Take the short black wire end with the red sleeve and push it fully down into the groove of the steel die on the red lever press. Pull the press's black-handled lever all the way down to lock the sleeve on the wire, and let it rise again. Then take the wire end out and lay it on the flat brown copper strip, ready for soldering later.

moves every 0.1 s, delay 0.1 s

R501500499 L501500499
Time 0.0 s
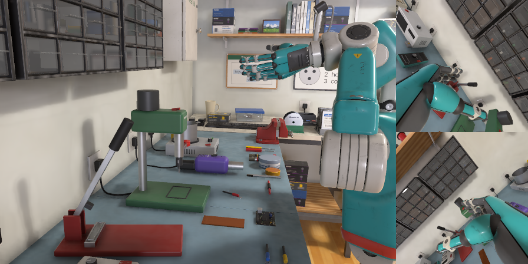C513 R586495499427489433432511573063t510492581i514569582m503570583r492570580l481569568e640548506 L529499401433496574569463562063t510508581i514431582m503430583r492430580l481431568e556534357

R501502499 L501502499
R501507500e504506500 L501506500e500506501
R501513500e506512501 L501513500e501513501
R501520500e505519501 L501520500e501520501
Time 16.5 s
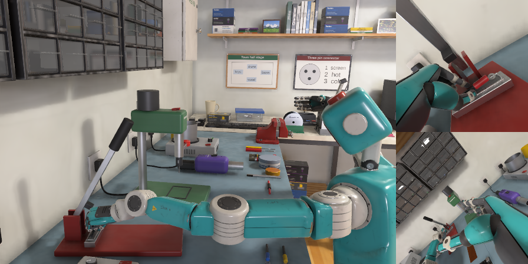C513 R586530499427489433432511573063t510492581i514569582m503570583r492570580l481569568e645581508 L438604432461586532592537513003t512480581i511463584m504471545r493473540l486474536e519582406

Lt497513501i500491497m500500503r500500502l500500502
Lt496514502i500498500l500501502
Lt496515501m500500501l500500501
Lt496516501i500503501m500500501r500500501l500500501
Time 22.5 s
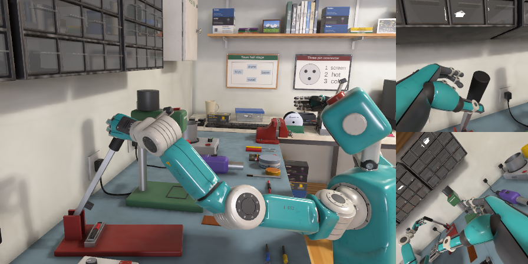C513 R586530499427489433432511573063t510492581i514569582m503570583r492570580l481569568e645581508 L460540429475545586587550499050t510502583i512435583m502449581r491462575l486470564e523570394

Lr501487499l499482497
Lt500501500r502494499l500493497
L501501503t500485501i500514501m500511500r501510499l500508503
L499505509t500485501r500511500l500511503
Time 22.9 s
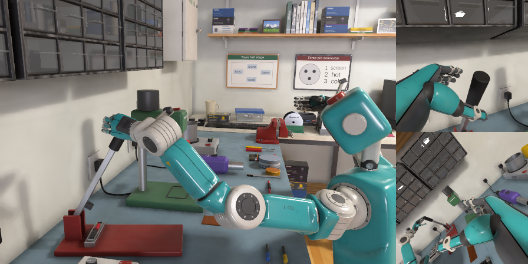C513 R586530499427489433432511573063t510492581i514569582m503570583r492570580l481569568e645581508 L460540429475545586587550499063t510507581i514431582m503430583r491432581l482434569e523570394

L497508517i500512500m500511499r500511500l500512503
L495512523t500492499i500508499m500511499r500507500e498502506
L500515523498503503500t500494499i500503499m500504499r500507500l500504500
L510516515495507507500t502476494i500513498m500509499
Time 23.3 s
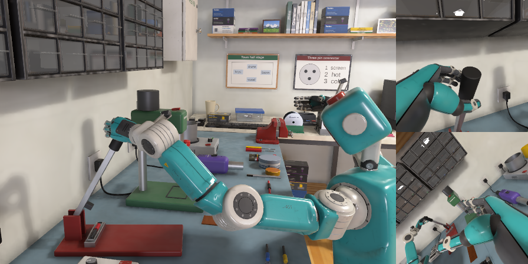C513 R586530499427489433432511573063t510492581i514569582m503570583r492570580l481569568e645581508 L458544436475545586587550499037t510492582i514446583m503444583r492444581l482446572e522571395

L518517507493510509500t501494500i500503500m500501500
L523517502492512510500t502481494i500511498m500506499
L524517500491512511500t499511502i500495501m500500501
L523518500490512511500
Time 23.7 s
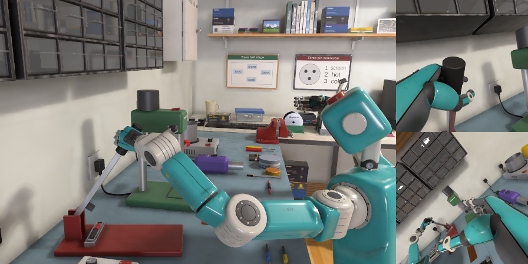C513 R586530499427489433432511573063t510492581i514569582m503570583r492570580l481569568e645581508 L463551440480550584579559484016t511478580i514454582m503450582r492449581l482448572e524576389

L521518499490511511500
L520519499489511511500i500498500
L519520498489510511500
L518520498489510511500
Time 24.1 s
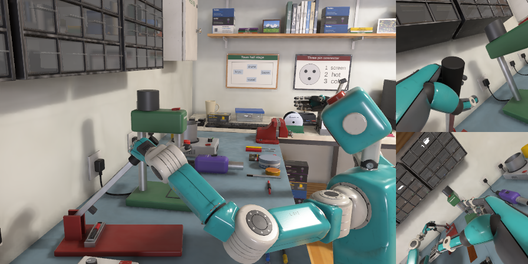C513 R586530499427489433432511573063t510492581i514569582m503570583r492570580l481569568e645581508 L472559440485559579565566462028t510488582i514449583m503450583r492449581l482447572e527577381

L517520498488509511500l500502500
L516521498488509511500
L515522498487508511500
L514522498487508511500l501502500
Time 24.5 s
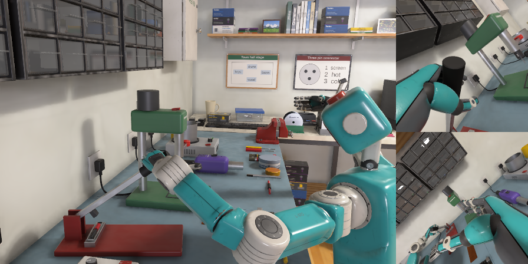C513 R586530499427489433432511573063t510492581i514569582m503570583r492570580l481569568e645581508 L478568439485570570548567443029t510488582i514450583m503450583r492449581l481448572e531578376

L513522499487507511500
L512522499487507511500
L511523498486506511500l501503500
L510523498486505511500
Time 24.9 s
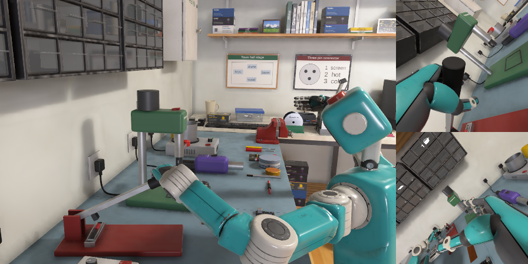C513 R586530499427489433432511573063t510492581i514569582m503570583r492570580l481569568e645581508 L483578438479579558530561427029t510488582i514450583m503450583r492449581l482447572e533578373

L508523498486505511500
L507523498485504511500
L506524497485503511500l500503501
L505524497486503511500
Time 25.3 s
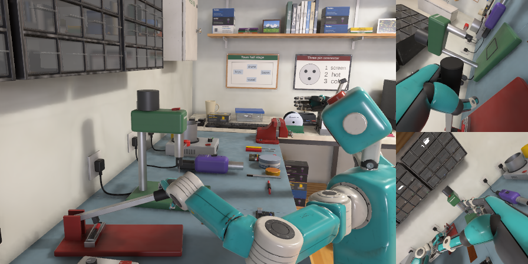C513 R586530499427489433432511573063t510492581i514569582m503570583r492570580l481569568e645581508 L486588437470586542516548414029t510488582i514450583m503450583r492449581l482448572e535578371

L504524497486503511500
L504524498485502511500
L503522498487501510500
L501517498491501507500i500501500
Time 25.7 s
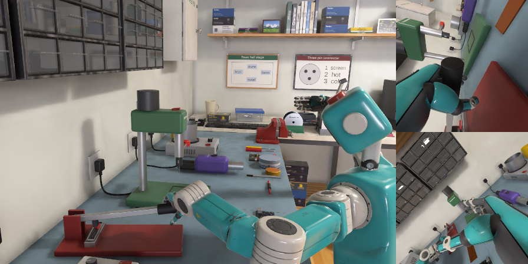C513 R586530499427489433432511573063t510492581i514569582m503570583r492570580l481569568e645581508 L487598436458587525506530405029t510488582i514450583m503450583r492449581l482448573e536576371

L500513498494500506500e498504501
L501511498496500505500l500503500e498503502
L501510499497500505500
L500510499497500504500l501503499
